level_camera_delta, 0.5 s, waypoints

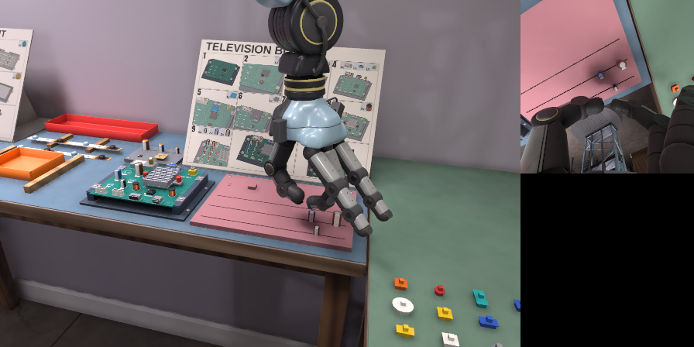R 81 324 562, 7 100 -7, 71 -10 -70, 9, tips 0 -17 158, 30 122 159, 0 15 160, -30 125 157. Camera 379, 1 43 90, 100 -2 0

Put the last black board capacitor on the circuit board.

R522526491500500499500t500500500i500503497m500500500r500500500
